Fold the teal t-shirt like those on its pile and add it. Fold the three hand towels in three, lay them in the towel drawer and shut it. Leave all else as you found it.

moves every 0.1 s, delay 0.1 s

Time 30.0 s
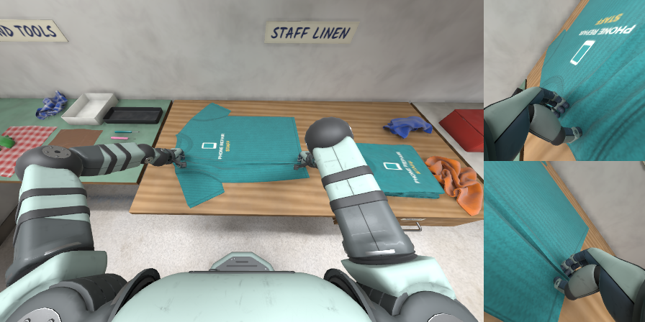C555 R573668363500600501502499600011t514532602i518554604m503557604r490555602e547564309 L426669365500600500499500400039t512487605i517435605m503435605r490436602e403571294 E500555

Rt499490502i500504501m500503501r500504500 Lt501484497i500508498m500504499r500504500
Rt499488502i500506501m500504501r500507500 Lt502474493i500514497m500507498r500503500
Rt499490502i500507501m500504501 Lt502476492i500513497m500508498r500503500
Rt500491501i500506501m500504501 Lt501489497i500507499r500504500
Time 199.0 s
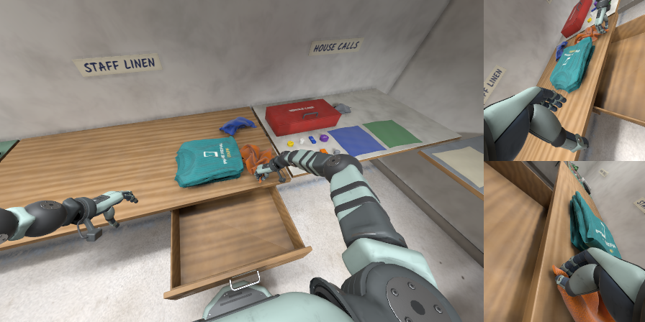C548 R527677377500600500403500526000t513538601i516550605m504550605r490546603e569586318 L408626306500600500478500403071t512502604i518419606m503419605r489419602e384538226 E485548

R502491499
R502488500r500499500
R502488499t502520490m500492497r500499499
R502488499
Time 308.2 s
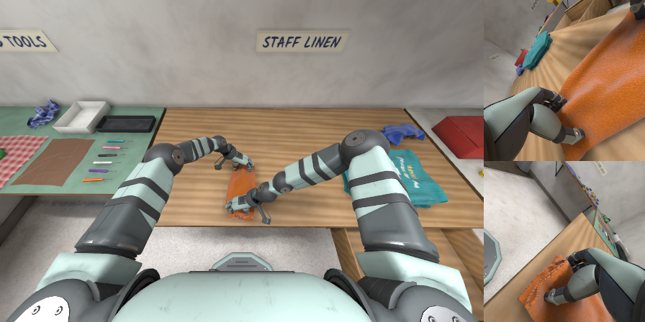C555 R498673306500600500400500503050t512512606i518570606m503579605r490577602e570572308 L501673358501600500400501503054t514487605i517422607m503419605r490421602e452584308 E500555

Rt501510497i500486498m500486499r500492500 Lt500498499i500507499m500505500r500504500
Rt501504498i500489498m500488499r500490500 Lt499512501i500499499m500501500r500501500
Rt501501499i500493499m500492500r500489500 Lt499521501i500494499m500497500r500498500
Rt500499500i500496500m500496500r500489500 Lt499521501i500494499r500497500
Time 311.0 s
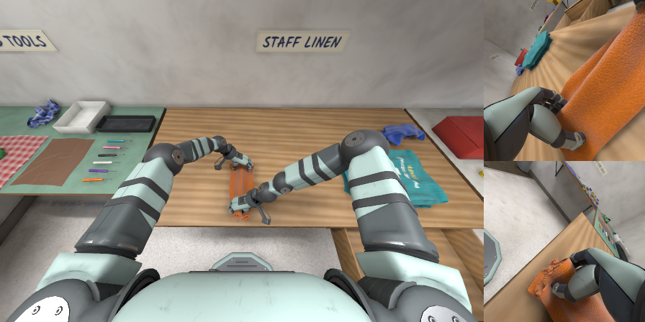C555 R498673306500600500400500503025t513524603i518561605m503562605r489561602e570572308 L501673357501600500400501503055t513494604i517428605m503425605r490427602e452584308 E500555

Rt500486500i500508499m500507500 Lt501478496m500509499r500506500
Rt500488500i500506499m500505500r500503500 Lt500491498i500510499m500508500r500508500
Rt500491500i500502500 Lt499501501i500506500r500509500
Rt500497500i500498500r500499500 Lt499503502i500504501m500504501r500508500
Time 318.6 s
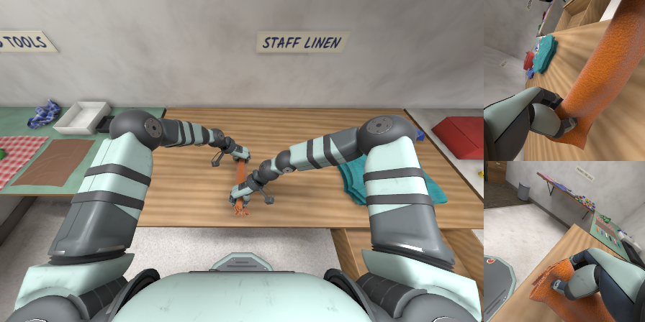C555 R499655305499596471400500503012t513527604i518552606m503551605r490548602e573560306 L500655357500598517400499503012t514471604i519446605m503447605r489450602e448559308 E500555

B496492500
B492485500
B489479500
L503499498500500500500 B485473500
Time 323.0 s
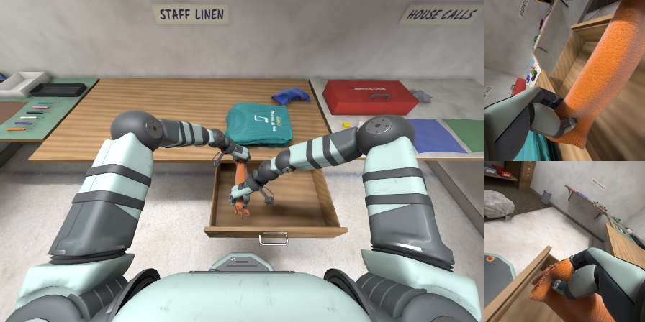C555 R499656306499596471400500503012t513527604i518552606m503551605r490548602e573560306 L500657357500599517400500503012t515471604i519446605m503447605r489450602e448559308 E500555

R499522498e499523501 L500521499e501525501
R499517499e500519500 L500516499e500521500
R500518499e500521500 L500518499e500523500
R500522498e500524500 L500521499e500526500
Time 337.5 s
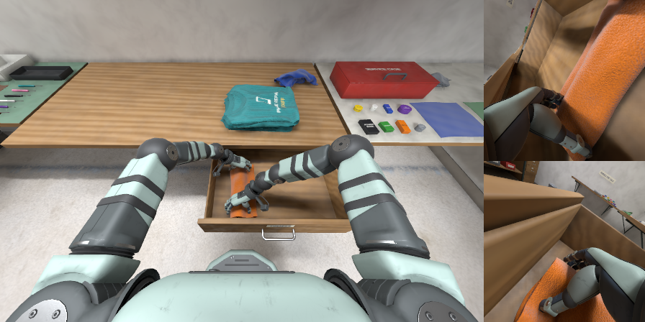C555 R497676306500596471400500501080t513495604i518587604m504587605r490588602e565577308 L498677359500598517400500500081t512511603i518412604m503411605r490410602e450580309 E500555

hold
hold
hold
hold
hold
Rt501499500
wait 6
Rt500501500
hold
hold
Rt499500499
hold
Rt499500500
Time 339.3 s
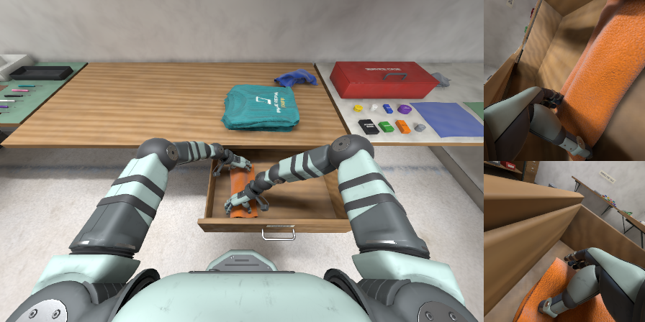C555 R498676306500596471400500500081t513494603i518589604m503589605r489590602e565577308 L498677359500598517400500500081t512511603i518411604m503410605r490410602e450580309 E500555

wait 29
Rt500499500
hold
hold
hold
hold
hold
hold
hold
hold
hold
hold
hold
hold
hold
hold
R501491500 L500491498
R501483500 L500482498
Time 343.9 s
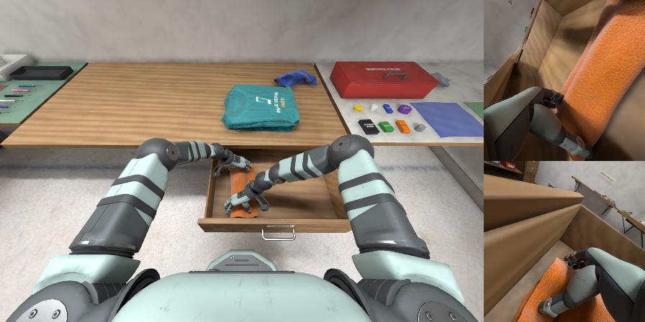C555 R497676306500596471400500501081t513493603i518589604m503589605r489590602e565577308 L498677359500598517400500500081t512511603i518411604m503410605r490410602e450580309 E500555

R501479500t500499500e506487500 L500478498
R502479500t500497500 L499478497
R508479501t500497500 L497478497
R514479501 L494479497
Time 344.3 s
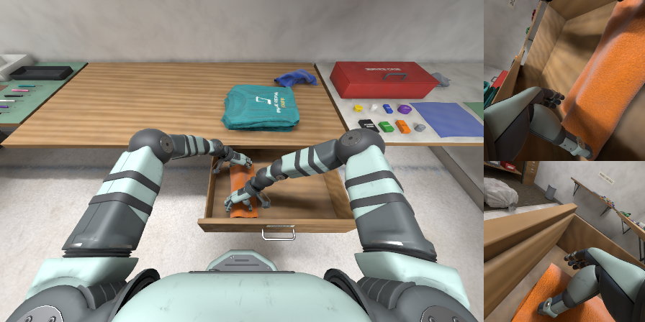C555 R498667307500596471400500501081t513491603i518589604m503589605r489590602e569569308 L498668358500598518400500500081t512511603i518411604m503410605r490410602e448569309 E500555

R517479501t500499500 L493480497
R518479500 L494479496
R518480500 L494479496
R518479501 L493478496
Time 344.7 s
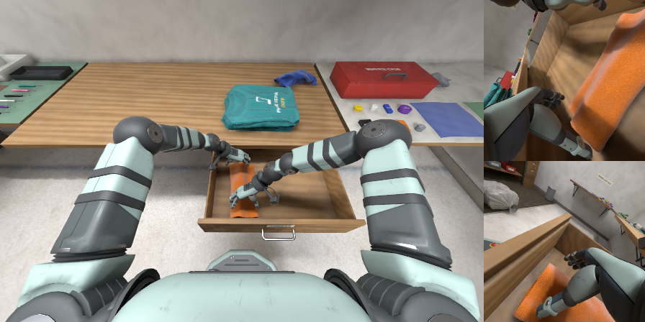C555 R505660307500596471400500501081t513490603i518589604m503589605r489590602e575563306 L495661357500598518400500500081t512511603i518411604m503410605r490410602e446563309 E500555

R517479501 L493479496
R516481500e516488491 L493481497e491487497
R510488499 L496488498
hold
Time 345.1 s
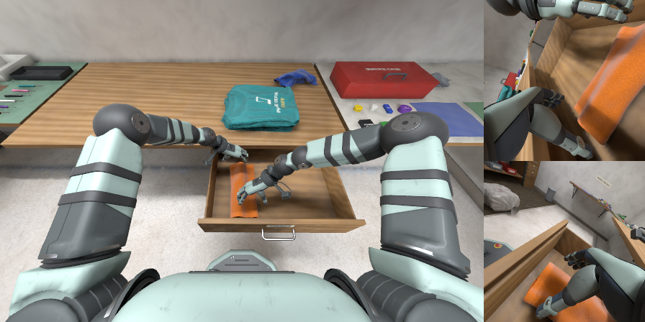C555 R513651308500596471400500501081t513490603i518589604m503589605r489590602e583555302 L492651356500598518400500500081t512511603i518411604m503410605r490410602e442554307 E500555

L500499499
hold
hold
hold
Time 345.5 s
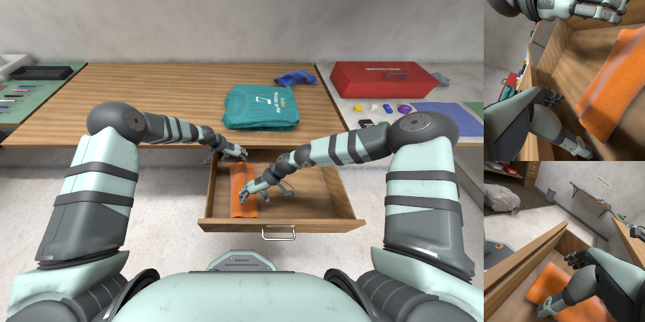C555 R513650308500596471400500501081t513490603i518589604m503589605r489590602e583555301 L492651356500598517400500500081t512511603i518411604m503410605r490410602e442554307 E500555

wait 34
R499503500t500504501i500496501m500496500r500496500 L504503499t500495501i499504501m500504500r500504500
R499508500t500509503i500495502m500498501r500493500 L508508499499500500500t500491502i499507502m500502500r500507500
R499510499t500505501i500497501m500498500r500499500 L511510500t501482504i499512503m500505501r500508500
R499510499501500500500t499506500i500496500m500496500r500499500 L511510500499500500500t500496500i500504500m500503500r500500499
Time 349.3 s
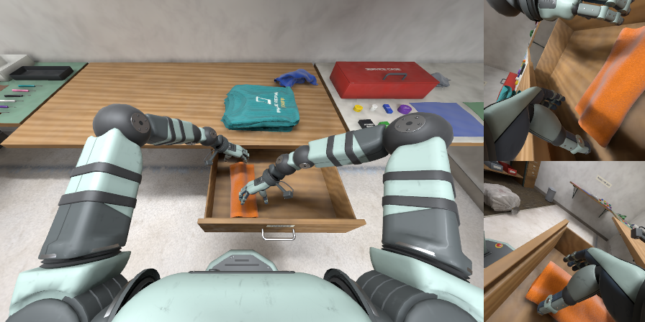C555 R513653308500596471400500501079t513495605i518585605m503587605r489585602e582556302 L494653356500599516400500500078t512505605i517416605m503413605r490415602e443555307 E500555

R498510499i500493500m500493500r500496500 L510509499t500498499i500503499m500506500r500501500
R498510499t500504500i500491500m500490500r500491500 L510509499499500500500t500501498i500502499m500507500r500504500
R498509500501500500500t500506500i500490500m500489500r500490500 L510509500t500497499i500505500m500510500r500508500
R498509500t500506500i500491500m500489500r500489500 L510510500t500493500i500506500m500511500r500510500
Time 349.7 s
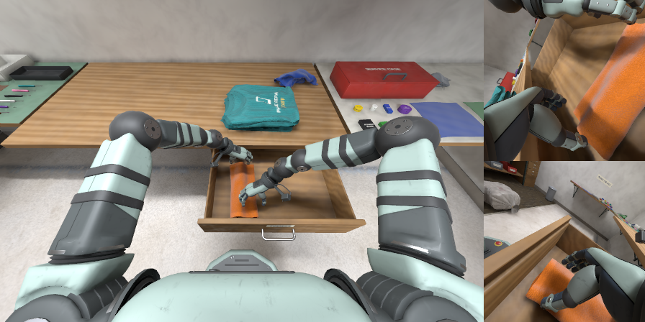C555 R512657308500596472400500501065t513500605i518576606m503578605r489579602e581559303 L499658357500599515400500500065t512499605i517422605m503420605r490419602e447560308 E500555

R499510499501500500500t500508500i500491500m500489500r500489500 L510510499499500500500t500490500i500508500m500511500r500510500
R499509499t500509500i500496500m500495500r500490500 L510509499t500489500i500509500m500511500r500511500
R498509499t500511500i500496500m500495500r500493500 L510509499t500489500i500511500m500510500r500511500
R498509499501500500500t500510500i500494500m500494500r500495500 L510509500499500500500t500490500i500511500m500505500r500510500
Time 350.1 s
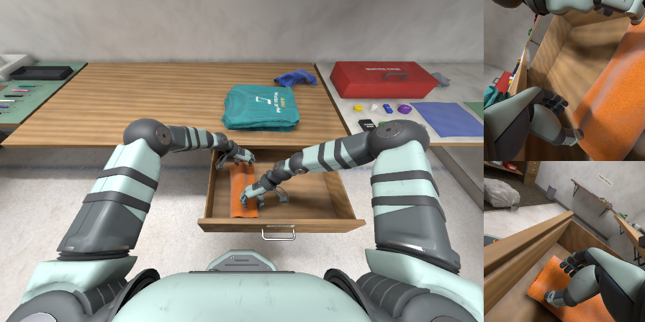C555 R512661309500596473400500501045t513510605i518567606m503567605r489566602e579562304 L503662357500599514400500500043t512488605i517432605m504434605r490432602e450565309 E500555

R498510500t500510500i500491500m500491500r500495500 L510509500t500490500i500511500m500505500r500507500
R498510500t500510500m500489500r500494500 L510509500t500492500i500505500m500506500r500505500
R498509500501500500500t500511500i500493500m500489500r500492500 L510509499t500491500i500505500m500509500r500505500
R498509499t500504500i500493500m500495500r500495500 L509509499499500500500t500496500i500506500m500505500r500505500
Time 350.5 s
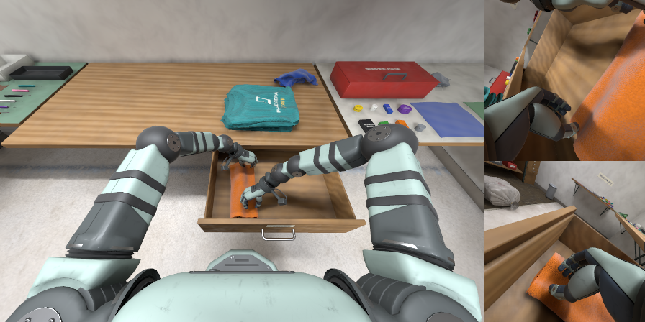C555 R511666309500596473400500501024t513522605i518559606m503557605r489560602e578566305 L508666357500599513400500500022t512477605i517443605m504442605r490441602e454571309 E500555

R499510499t500504500i500493500m500496500r500495500 L506509499t500496500m500505500r500505500
R500511499t500506498i500495498m500497499r500495500 L502510499t501494498i500504499m500502499r500505500
R500511499t501513496i500493497m500495498 L499511499t501486495i500507497m500505498
R499511499t500501500i500498500m500499500 L499511499t500501500i501500500m499500500
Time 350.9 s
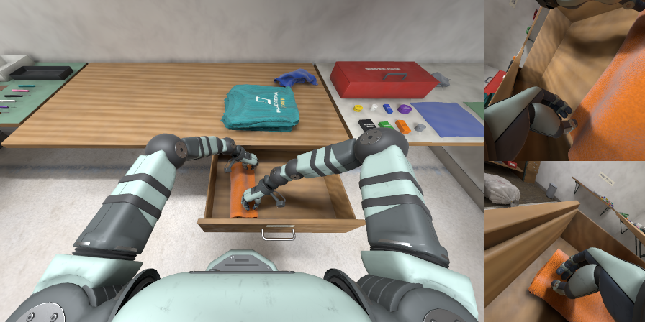C555 R511670309500597474400500500009t513529604i518551605m503551605r489553602e576569306 L510671357500599512400500500009t513470604i517449605m504448605r490448602e456576308 E500555

R499511499t500502499i500497500m500499500 L499510499t500499500i500502500m500501500
R500511499t500505498i500496499m500499499r500496500 L499510499t500495498i500504499m500502499
R500511499t500496501i500502500m500501500r500500499 L500511498t501489496i500507498m500503499
R500511498i500504501m500502501r500501500 L500509499t499506502i500497501m500500501
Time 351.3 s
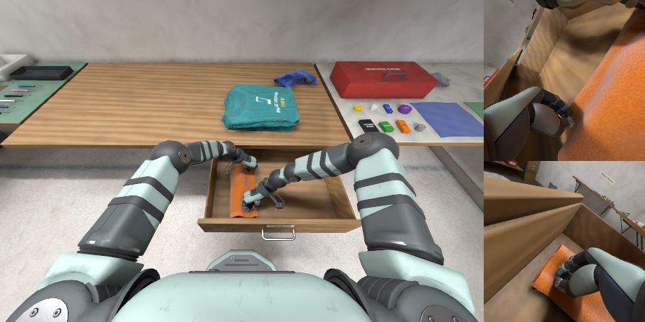C555 R510675309500597474400500500000t513535602i518546604m503549604r489550602e575573306 L510676357500599512400500500000t513465602i517454604m503450604r490449602e457582308 E500555

R500507499 L500505499
Rt500495502m500503502
Rt499494502i500502501r500504502 L499500499t500504501i500497501
Rm500504502r500505502 Lt500503501i500497501
Rt499494501m500505502r499506503 Lt501503501
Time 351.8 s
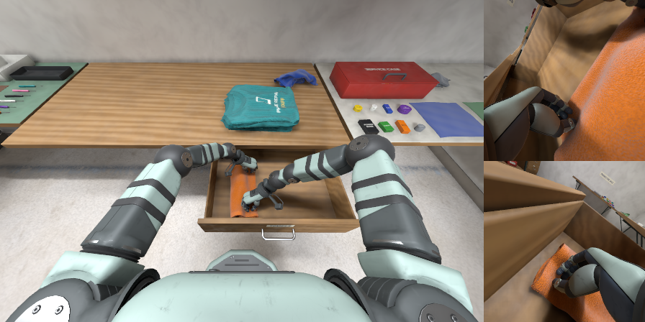C555 R510677309499597475400499500007t513530604i518550605m504548604r490548600e574575307 L510678357500599512400500501008t512471604i517450605m503449605r490449602e458585308 E500555

Rt499494501
Rt499493501m500505502r499507503
Rm500505502 L499502499t500503500
Rm499506502r499507503 L499503499i501497500
Ri500501500m499506503r499508503
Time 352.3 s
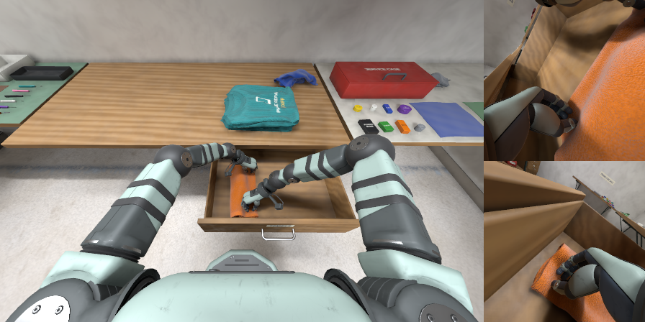C555 R510677309499597475400499500011t513527605i518551605m504550604r490549601e574575307 L510678357500599512400500500009t513471604i517450605m503449605r490449602e457585308 E500555

Lt500504501
Rr499508503 Li500497501
Rt499498501i500501500r499509503 Li500496501m500499500
Lt500498500i500499501m500501500r500503500
Rr499509504 L499503499t501493498i500502499m500502499r500505500
R501503498t500499500 L500504499
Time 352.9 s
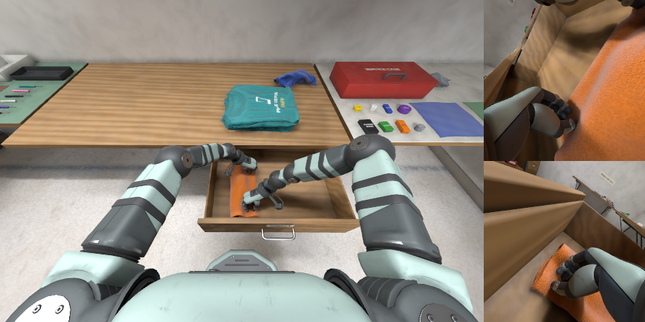C555 R510677310499597475400499500013t512526605i518551605m503551605r490550601e574575307 L510678358500599512400500500009t513471604i518449605m503450605r490449602e457586308 E500555

Rm500505502r498509503 Lt500496499i500502500r500503500
Rt500499500 L499503499m500501500
Rt500499500i500499500
Lt500499500r500501500
Rt500499500m500504501 Lt500501500i500499500
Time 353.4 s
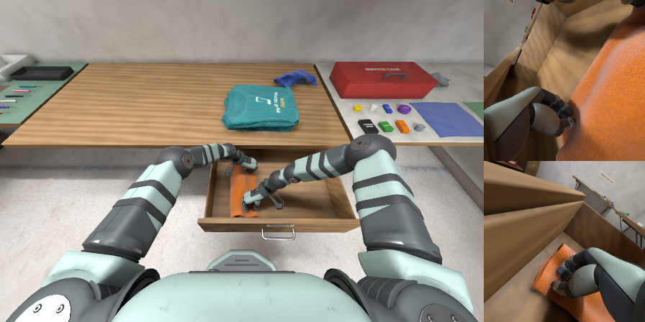C555 R510676310499597475400499500013t512527605i518551605m503552606r489551602e574574307 L510679358500599512400500501004t513468603i518451605m503451604r490454602e458586308 E500555

R502504499t500501500 L501503499r500501500
R505504499 L503503499m500500501
R507504499m500503501 L505503499t500501501i500498501
R508504499t500499500m500501501 L507503498
R509505499r499505502 L508503498i500497501
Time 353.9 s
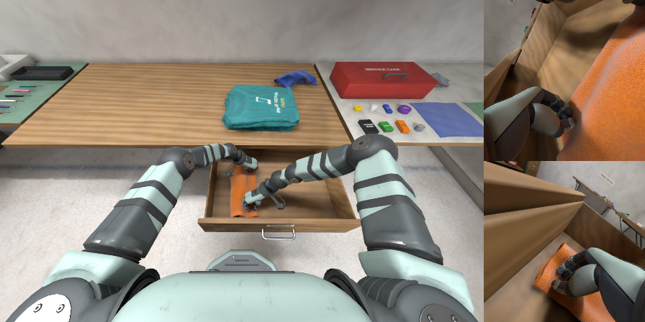C555 R512676310499597475400499500012t513528604i518551605m503555606r489555603e576574307 L512679358500599512400500500005t513470604i518453604m503452605r490455602e460587307 E500555

R510505499m500498500r500502501 L508503498r500501500
R511505499m500496499r500500501 L508503498
R511506498r500498500e505504498 L508503498
R511506498m500494498r500497500e505504498 L508502498
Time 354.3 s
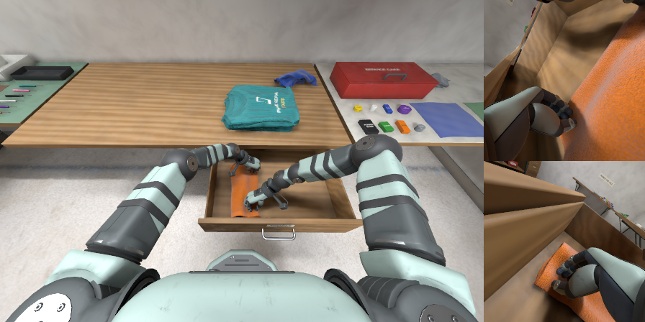C555 R514676310498597475400498500013t512528604i518551605m503556607r489558604e578574306 L515679358500599512400500500006t512471605i517453604m503452605r490456602e461588307 E500555

R511506498r500496500e503504499 L508502497
R511506499m501494498r500496500e503504499 L508503497
R511505498r500496500 L508502498
R511505498 L508502498
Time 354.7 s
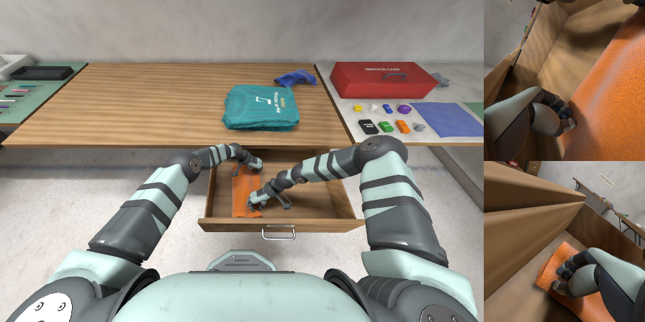C555 R517676310498597475400498500012t512527604i518551605m503552606r490554603e580574305 L517678358500599512400500500006t512471605i517452604m503452605r490456602e463588306 E500555

R510505498m500496498r500497500 L507502498
R508505498 L505502497
Rr499498499
Rt500501500m499499500 L501502498
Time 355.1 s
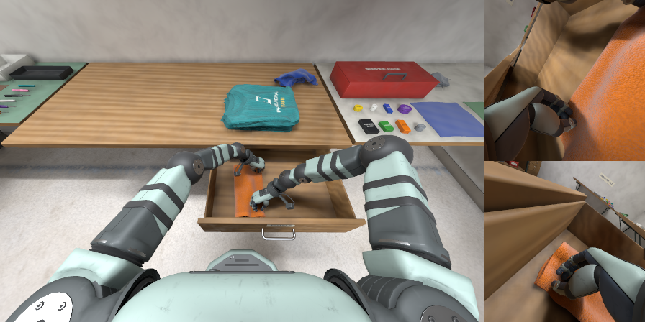C555 R520676310499597475400498500011t512527605i518551605m504549604r490551603e581573305 L520678358500599512400500500006t512471605i517452604m503452605r490456602e465589306 E500555

hold
hold
R502497499t501501500i500501500m500500501r500500501 L500494498
R501490499t501502500m500501501 L499486498
R500485499 L498481498
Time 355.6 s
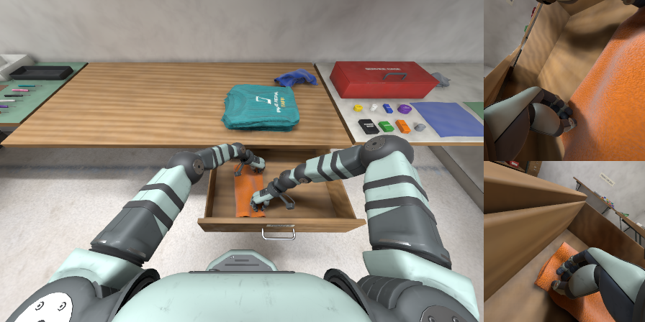C555 R520675309499597474400499500011t513527605i518551605m503549605r489551602e582571304 L520676357500599512400500500007t512470605i518450605m503452605r490456602e464586306 E500555

R498483499t500499500i500501500m500502500r500502500 L497480498
R496489499t500497500i500503500m500504500r500504500 L495486498t500501500m500499500r500498500
R495496500t500498500i500501500m500502500r500502500 L494494499m500498500r500495500
R495498500t500496500i500503500m500504500r500504500 L494499499t500505500i500496501m500494500r500494499
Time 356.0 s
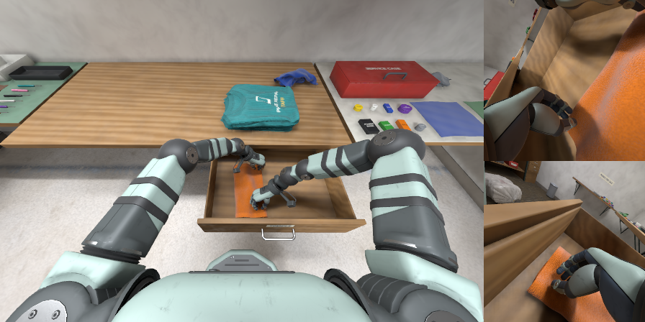C555 R519670309500597474400500500012t513527605i518552605m503551605r489552602e582568304 L519670357500599512400500500007t513470605i518450605m503451605r490456602e462579307 E500555

R495499500501500500500t500499500i500501500m500501500r500501500 L494499499t500502500i500499501m500498500r500494500
R495499500t500496500i500504500m500505500r500504500 L494499499499500500500t500505500i500496500m500496500r500493500
R495499499t500499500i500501500m500501500r500501500 L494498499t500501500i500499500m500499500r500496500
R495499499t500496500i500504500m500504500r500504500 L494499499t500504500i500496500m500496500r500495500
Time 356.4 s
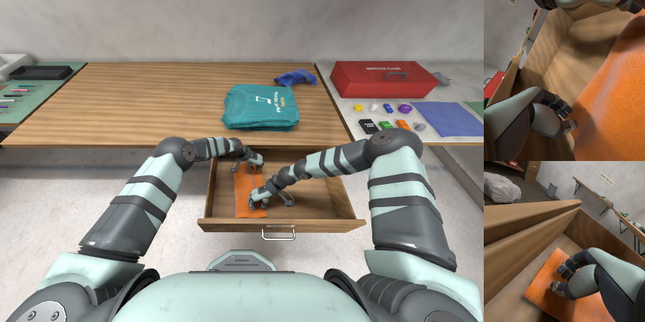C555 R518669309500597475400500500018t513524605i518555605m503555605r489555602e581568304 L516670357500599511400500500014t513474605i518447606m503448605r490448602e461578308 E500555

R495499499t500499500i500501500m500501500r500501500 L494499499t500501500i500499500m500499500r500499500
R496499500501500500500t500495500i500504500m500504500r501504500 L494499499t500504500i500496500m500496500r500496500
R496499500t500499500i500501500m500501500r501501500 L495498499t500501500i500499500m500499500r500499500
R495499500t500496500i500504500m500504500r500504500 L495499498499500500500t500504500i500496500m500496500r500496500
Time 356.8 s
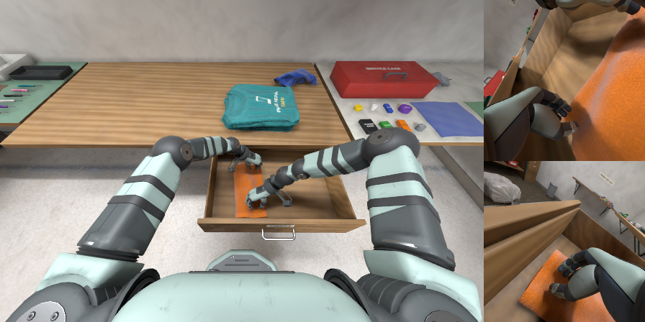C555 R516669309500597475400500500024t513521605i518558605m503558605r489558602e580568304 L514670357500599511400500500019t512476605i518444605m503444605r490444602e459577308 E500555

R495499499t500499500i500501500m500501500r500501500 L494499498t500501500i500499500m500499500r500499500
R495499499501500500500t500496500i500504500m500504500r500504500 L494499499t500504500i500496500m500496500r500496500
R495499499t500499500i500501500m500501500r500501500 L494498499t500501500i500499500m500499500r500499500
R495499500t500496500i500504500m500504500r500503500 L494498499t500504500i500497500m500496500r500496500
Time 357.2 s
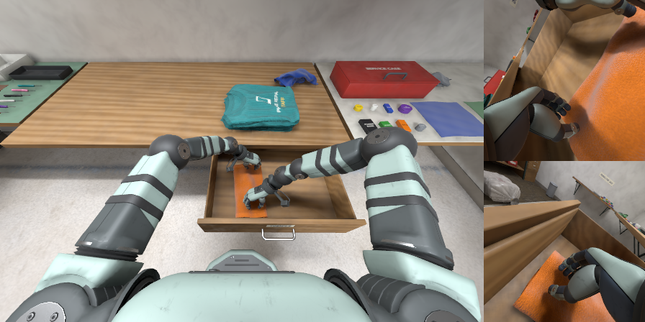C555 R514669309500597476400500500030t513519605i518561605m503561605r490562603e579568305 L512670357500600510400500500025t512479604i518441606m503441605r490441602e458577308 E500555

R496499500t500499500i500501500m500501500r500500499 L494498499499500500500t500501500i500499500m500499500r500499500
R496499500t500495500i500504500m500504500r500504500 L494499499t500505500i500496500m500496500r500496500
R495499499501500500500t500498500i500501500m500501500r500501500 L494499499t500501500i500499500m500499500r500499500
R495499499t500496500i500503500m501504500r500504500 L494499498t500504500i500497500m500497500r500496500
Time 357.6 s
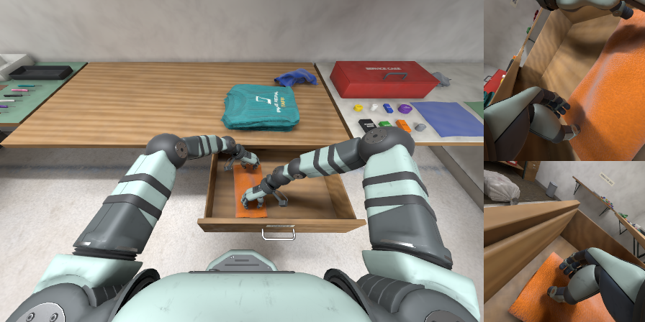C555 R512669310499597476400500500036t512516605i518564605m503564605r490564602e578568305 L510669357500600509400500500031t512482604i518438606m503438605r490438602e456576308 E500555

R496500499t500494500i500506500m501506500r500506500 L495499498t501507500i500494500m500494500r500494500
R497504500t500490500i500509500m500509500r500509500 L497503499t501510500i500491500m500491500r500491500
R499508499t500489500i500511500m500510500r500511500 L498508499t500511500i500489500m500489500r500490500
R500509499t500489500i500510500m500510500r500511500 L499510499t500511500i500489500m500489500r500489500
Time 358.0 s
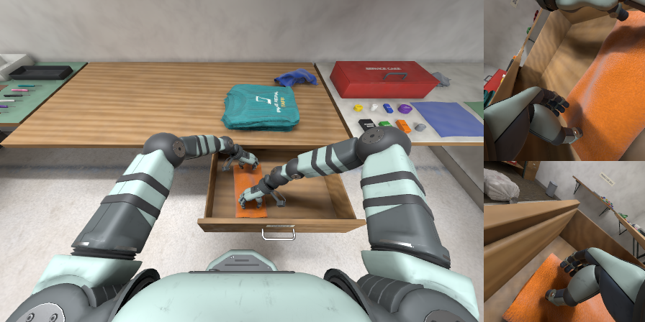C555 R510669310500597477400500500049t512509605i518570605m504571605r490571602e576568306 L508670357500600509400500500044t513489605i518432606m503432605r490431602e455576309 E500555

R500509499i500507500m500507500 L500510499t500512500i500489500m500489500r500489500
R500510499 L500509499t500510500i500491500m500491500r500491500
R500510499 L499509498r500494500
R500510499 L499510498
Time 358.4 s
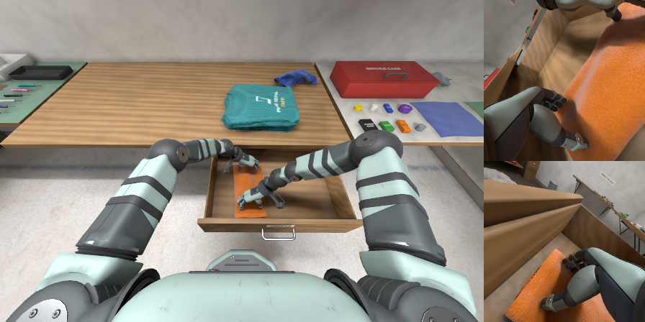C555 R511674310499597477400499500070t512498605i518581605m503580605r490581602e575572306 L508675357500600509400500500075t512504605i518417606m503417606r490417602e456582308 E500555

R500509499 L500510499
R500507499500500499500t501500500
Rr499499500
L498504499499500499500
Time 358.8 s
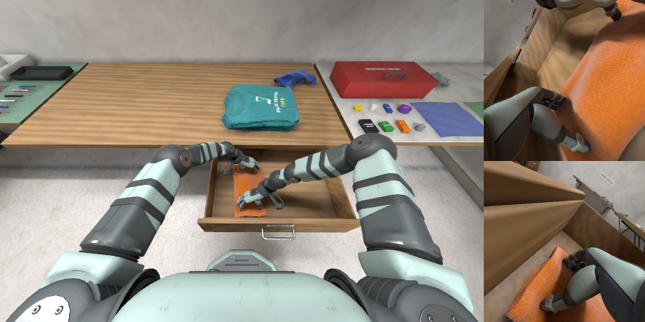C555 R510676311499597478400499500071t512497605i518581605m504580605r490583602e574574307 L508677358499600509400499500078t513506604i518416606m503416606r489415602e457585308 E500555

Rr499497500
hold
Rm499501500r499497501 L498502499
Rt500502500 L497497499t500499500i500500499
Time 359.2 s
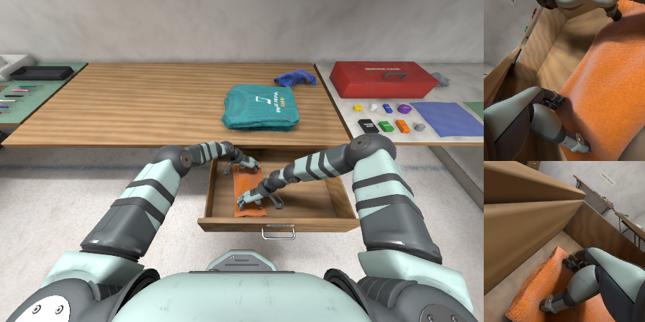C555 R510676311499598478400499500071t513497604i518581605m504580605r490582601e574574307 L508677358499600509400499500078t513506604i518416606m503416606r489415602e457585308 E500555

Rr499497501 L497491499
L497487499
Rm499502501r499496501 L497485499t500499500i500501500m500501500r500501500
Rt500503500 L493489499500499500500t500497501i500503501m501500500r500504500
